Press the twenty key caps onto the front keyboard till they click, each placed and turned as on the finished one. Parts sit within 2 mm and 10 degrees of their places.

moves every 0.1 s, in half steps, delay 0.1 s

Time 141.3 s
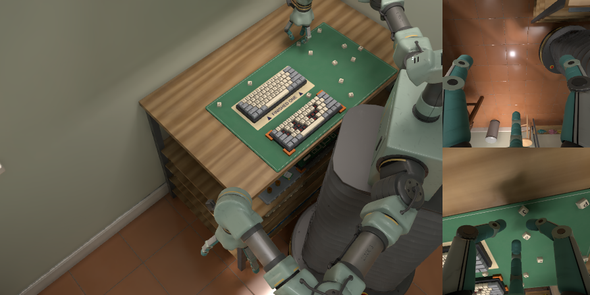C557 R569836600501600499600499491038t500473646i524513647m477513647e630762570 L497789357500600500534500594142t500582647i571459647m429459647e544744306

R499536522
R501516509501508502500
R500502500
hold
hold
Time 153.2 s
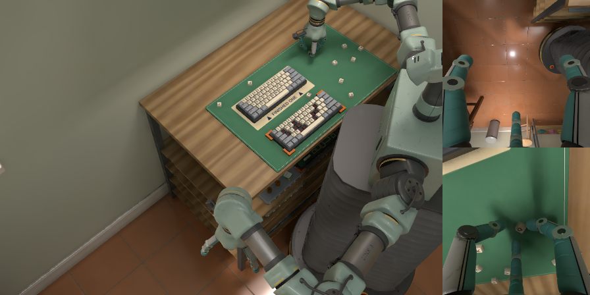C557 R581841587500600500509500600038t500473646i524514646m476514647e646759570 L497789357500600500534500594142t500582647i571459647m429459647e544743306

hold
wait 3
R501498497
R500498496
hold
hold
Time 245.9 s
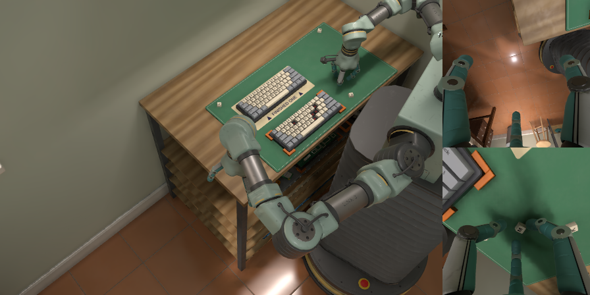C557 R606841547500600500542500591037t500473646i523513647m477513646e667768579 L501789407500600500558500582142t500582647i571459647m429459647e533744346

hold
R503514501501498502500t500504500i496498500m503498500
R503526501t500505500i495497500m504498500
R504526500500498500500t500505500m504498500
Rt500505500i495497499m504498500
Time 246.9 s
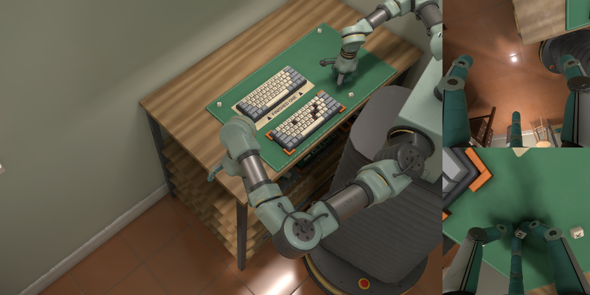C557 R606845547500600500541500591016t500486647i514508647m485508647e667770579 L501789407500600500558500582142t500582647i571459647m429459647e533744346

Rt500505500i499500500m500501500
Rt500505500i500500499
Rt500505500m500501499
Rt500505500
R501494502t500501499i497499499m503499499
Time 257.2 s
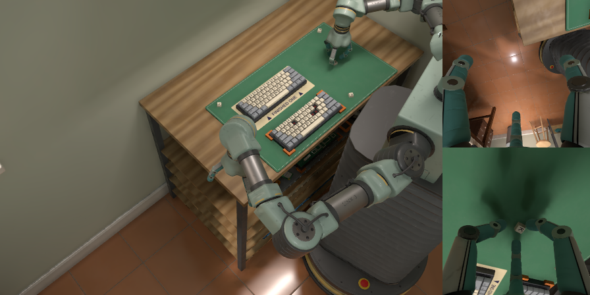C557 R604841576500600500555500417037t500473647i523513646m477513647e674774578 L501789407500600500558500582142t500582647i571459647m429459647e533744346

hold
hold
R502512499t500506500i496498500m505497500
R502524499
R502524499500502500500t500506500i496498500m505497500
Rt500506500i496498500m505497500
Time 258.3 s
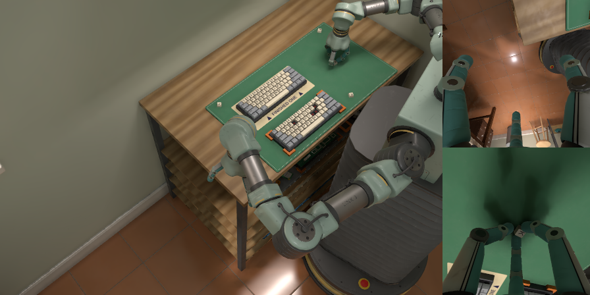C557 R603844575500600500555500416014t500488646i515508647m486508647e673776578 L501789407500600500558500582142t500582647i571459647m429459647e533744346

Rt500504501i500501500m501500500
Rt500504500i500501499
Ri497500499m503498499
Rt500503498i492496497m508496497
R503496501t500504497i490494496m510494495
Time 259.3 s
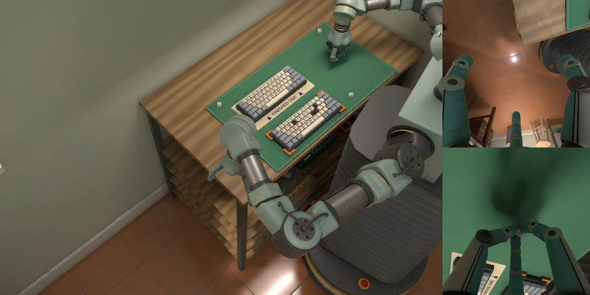C557 R603835574500600500562500422008t500493646i514507647m488506647e673771578 L501789407500600500558500582142t500582647i571459647m429459647e533744346

R477474441500426500500
R474492432500414500500
R473496430498408501500
R472498428498406501500
R475498429498406501500
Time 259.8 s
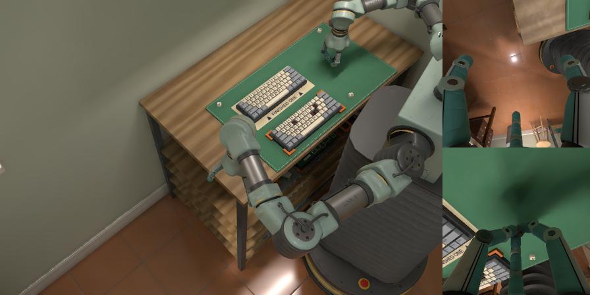C557 R597832560500600500596500473008t500493646i514507647m488506647e665769579 L501789407500600500558500582142t500582647i571459647m429459647e533744346

R475498429500408500500i491497496
R475498429498408501500
R474498427498408501500
R475498429500406500500
R473496430501406502500
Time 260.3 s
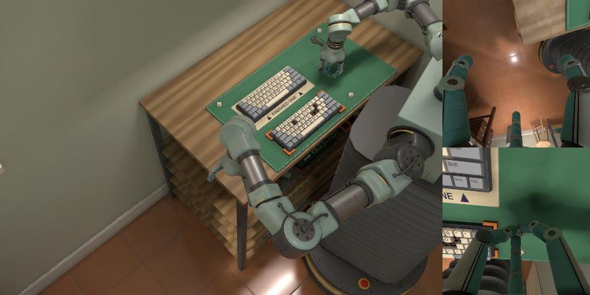C557 R591832544500600500591500542008t500493646i514507647m488506647e652767578 L501789407500600500558500582142t500582647i571459647m429459647e533744346

R473496430500406500500
R473498430498408501500
R475498429498408501500
R475498429498408501500
R475496429500406500500
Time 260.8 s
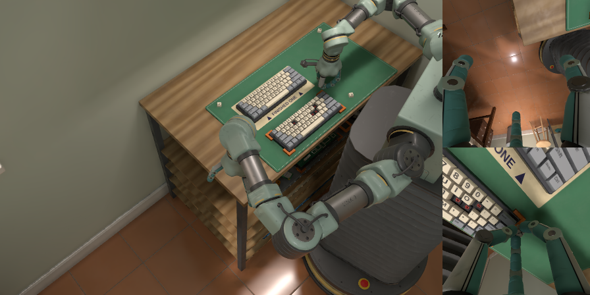C557 R585832529500600500542500591008t500493646i514507647m488506647e638763574 L501789407500600500558500582142t500582647i571459647m429459647e533744346

R475498429500406500500
R473498430500408500500
R473498430498408501500t500502499i490497495
R476498431498408501500
R478504434498412501500
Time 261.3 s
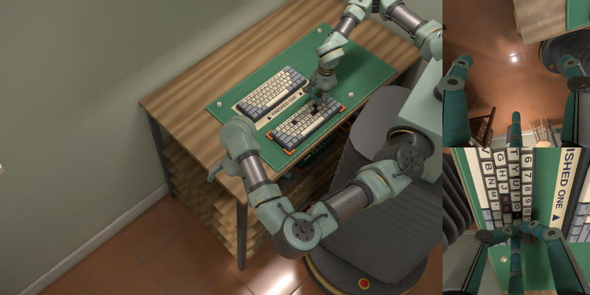C557 R578832513500600500473500596008t500493646i514507647m487506647e622759566 L501789407500600500558500582142t500582647i571459647m429459647e533744346

R479512440500420500500
R484516453500440500500
R489516469500458500500
R495510484
hold
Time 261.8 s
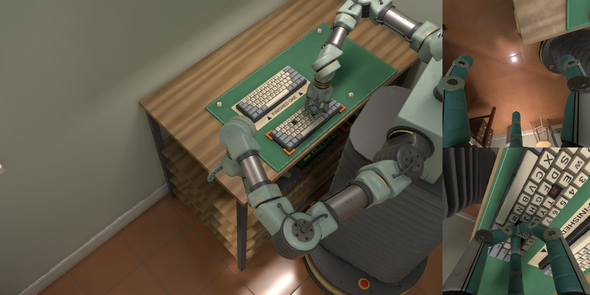C557 R575835504500600500435500576008t500493646i514507646m487506647e612758560 L501789407500600500558500582142t500582647i571459647m429459647e533744346

R503500498498498501500
hold
hold
hold
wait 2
R504496502
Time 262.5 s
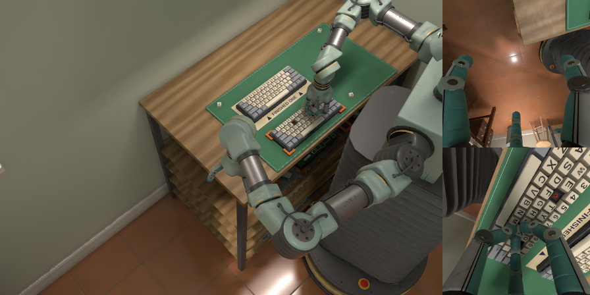C557 R575836503500600500434500575008t500493646i514507646m487506647e612758560 L501789407500600500558500582142t500582647i571459647m429459647e533744346

hold
hold
R503498501
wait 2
R501502502500498500500
R500506504
R502508503
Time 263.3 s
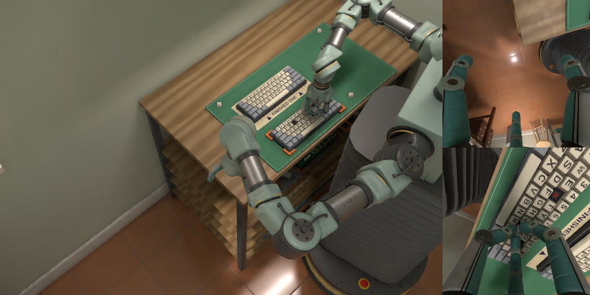C557 R575836504500600500434500575008t500493646i514507646m487506647e612759560 L501789407500600500558500582142t500582647i571459647m429459647e533744346

R502506503
R503504501
R503500501
hold
Ri492497496
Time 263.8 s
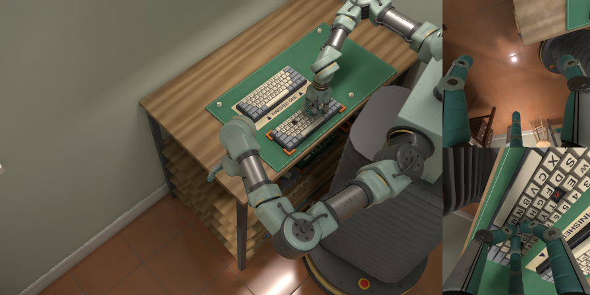C557 R575837504500600500434500575008t500493646i514507646m487506647e613759560 L501789407500600500558500582142t500582647i571459647m429459647e533744346

hold
Rt500502499i494497497m507497497
Rt500501500i498499499m502499499
Rt500499500i500501500m499500500
Rt500498500i502501500m498501500
Rt500497500i503502500m497502500
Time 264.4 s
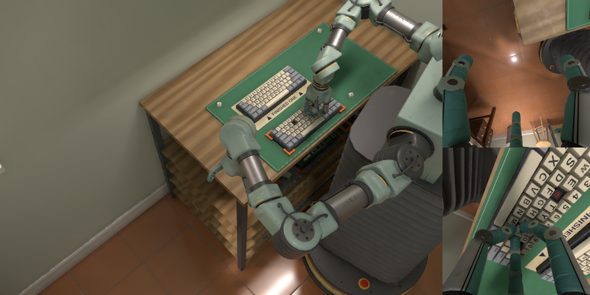C557 R575837504500600500434500575010t500492646i515507646m486506647e613759560 L501789407500600500558500582142t500582647i571459647m429459647e533744346

Rt500496500i504503500m497503500
Rt500489500i507505500m495504499
Ri505504500m497503499
hold
Rm500501500
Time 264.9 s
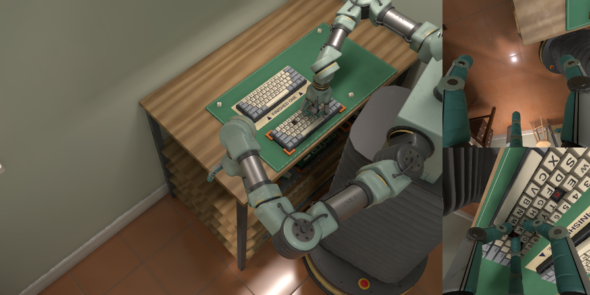C557 R575837504500600500434500575026t500481646i521511646m481510646e613759560 L501789407500600500558500582142t500582647i571459647m429459647e533744346

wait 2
R498492504t500504500i496498500m504498500
R495488507
R495488507t500504500m504498500
R498492504501500502500t500504500i496498500m504498500
R501496502t500504500i496498500m504498500
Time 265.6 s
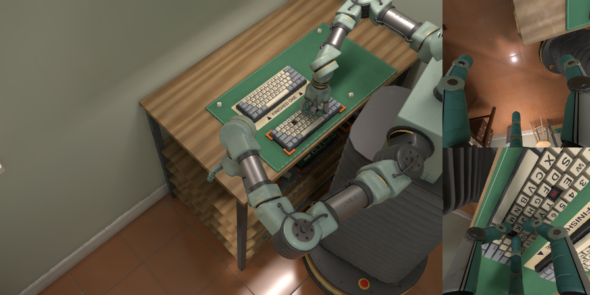C557 R574836505500600500433500575019t500484646i518510646m485508646e613758560 L501789407500600500558500582142t500582647i571459647m429459647e533744346

Rt500504500m504498500
R503502501t500504500i496498500m504498500
R503504501t500504500i496498500m504498500
R503512501t500504500i496498500m504497500
R503516501t500504500i496498500m504497500
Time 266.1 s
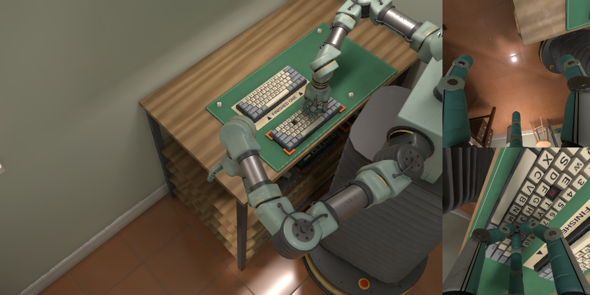C557 R573837505500600500433500575007t500490646i512507646m491506647e613759560 L501789407500600500558500582142t500582647i571459647m429459647e533744346

R503524501t500504500i496498500m505497500
R503530498t500504500i496498500
R503532498t500505497i493496496m507497496 L503498501
Rt500517489i480489485m520489485
R503532498t500526480i469482472m531483472
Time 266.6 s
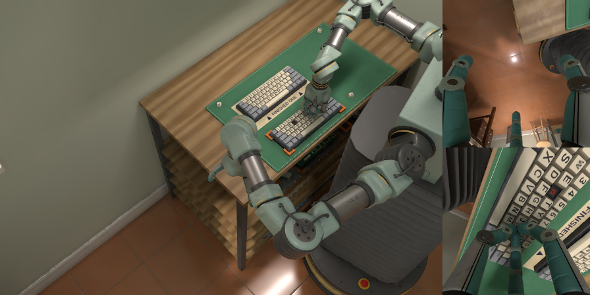C557 R573838505499600501434498575001t500492647i510506646m494503645e612759560 L502789407500600500558500582142t500582647i571459647m429459647e533744346

Rt500528479i467480470m531482470
hold
R506524503t500526481i470479472m528483472
R506508503501500497500t500517488i479484482m518488483
R506490506501502497500t500496498i499496497m497500498e500498500
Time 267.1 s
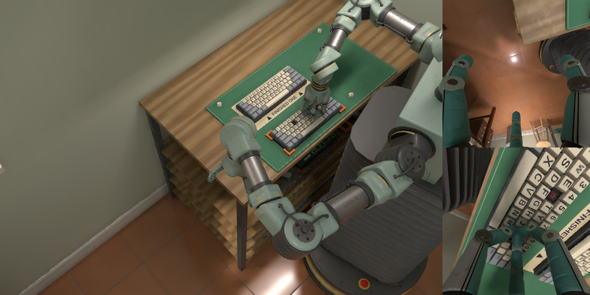C557 R573838505499600500433499574000t500493645i507507644m498503643e613760560 L501789407500600500558500582142t500582647i571459647m429459647e533744346

R507472517501508497500t500482501i514505502m481510503e509488508
R513456530502518499500t500481502i517508503m480511504
R516458560500536500500i515508503
R521476587500556500500i507504501
R523492619500576500500m497502500
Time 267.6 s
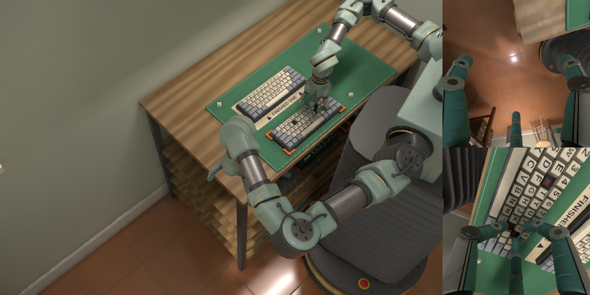C557 R574832512500600500444500583035t500474647i522513646m478512647e620757565 L501789407500600500558500582142t500582647i571459647m429459647e533744346

R526498635500586500500
R527500646500590500500
R528500648500592500500
R527498646502592499500
R527498646503592501500
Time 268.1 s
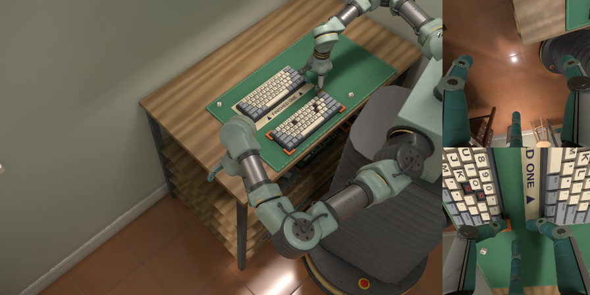C557 R579832542500600499506501600038t500473647i523513646m477514647e642759575 L501789407500600500558500582142t500582647i571459647m429459647e533744346

R527498646503592501500
R527498646501592502500
R527498646500592500500
R529498645500592500500
R529498645502592499500
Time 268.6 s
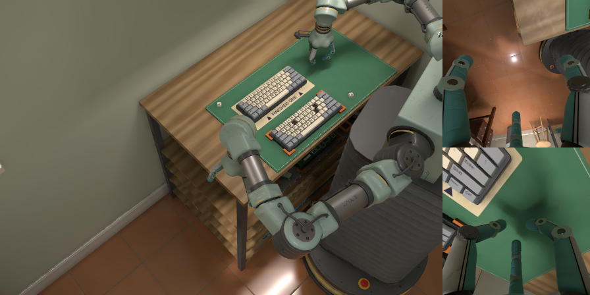C557 R585832574500600499569500572038t500473647i523513646m477514647e655760578 L501789407500600500558500582142t500582647i571459647m429459647e533744346

R526496644502592499500
R526498644502592499500
R525502643503590501500
R526518635503586501500
R524534625503578501500
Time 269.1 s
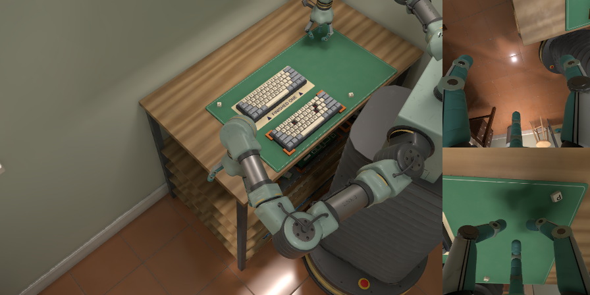C557 R590833606500600499599500511038t500473647i523513646m477514647e653763578 L501789407500600500558500582142t500582647i571459647m429459647e533744346

R519544593503560501500
R514542564503540501500
R506528531503520501500
hold
R501500502500502500500
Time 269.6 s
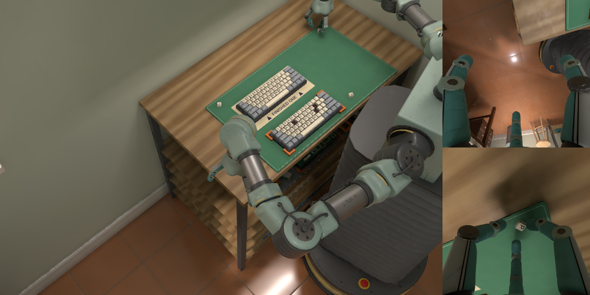C557 R593841622500600500597500474038t500473647i523513646m477514647e645768576 L501789407500600500558500582142t500582647i571459647m429459647e533744346

hold
R501498497500500500500
R501500497t500504500i497498500m503498500
R502512496t500505500i496498500m504498500
R503524498t500505500m504498500
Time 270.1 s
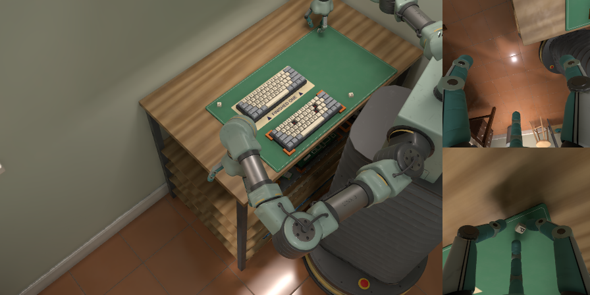C557 R593841623500600500597500474034t500475647i522513646m478513647e644769575 L501789407500600500558500582142t500582647i571459647m429459647e533744346

R502522496t500505500i496498500m504497500
Rt500505500i496498500m504497500
Rt500505500i496498500m504497500
Rt500505500i496498500m504498500
Rt500505500i496498500m505498500
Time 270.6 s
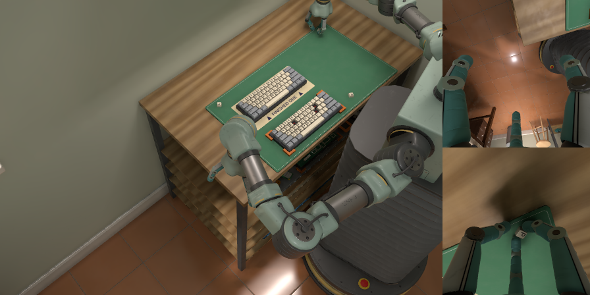C557 R593845622500600500597500474021t500482647i517510646m484509647e643771575 L501789407500600500558500582142t500582647i571459647m429459647e533744346

Rt500506500i496498500m505498500
Rt500506500i498499500m502499500
Rt500506500i500500499m500500499
Rt500506500
Rt500506500
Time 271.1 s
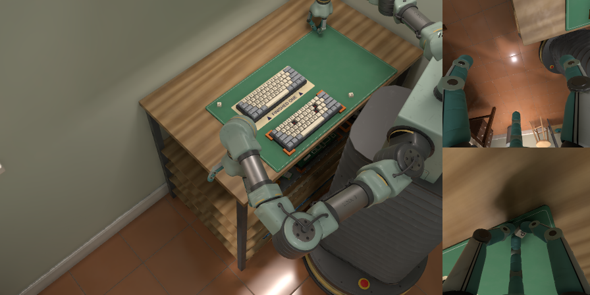C557 R593844622500600500597500474012t500491647i515508647m485508647e643771575 L501789407500600500558500582142t500582647i571459647m429459647e533744346

Rt500503498i496498499m505498499
R503496498t500504497i492496497m509496497
R504476495
R501450490500496500500t500503498i492496497
R497430471500482500500
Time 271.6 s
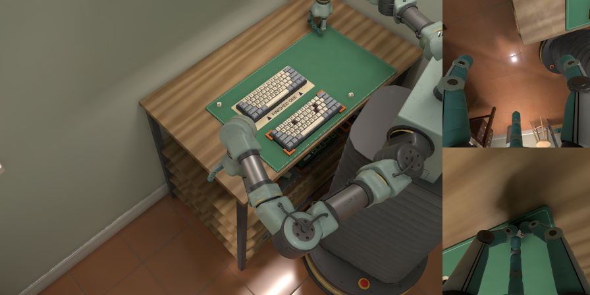C557 R593843622500600500597500474007t500495646i514507646m487506646e645769576 L501789407500600500558500582142t500582647i571459647m429459647e533744346

R495428447500466500500i492497497
R492450414500444500500
R490474388500426500500
R486492369500414500500
R484496361500410500500i492498497
